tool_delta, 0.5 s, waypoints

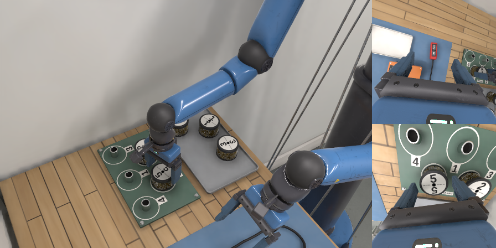R -44 927 682, 0 100 0, -78 0 62, 86. L 131 794 409, -54 81 -22, -55 -14 83, 94. Base. Camera 1792, 2 73 68, 100 -3 0

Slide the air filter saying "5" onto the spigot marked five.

R486499450501500501500 L500500500 B501500500
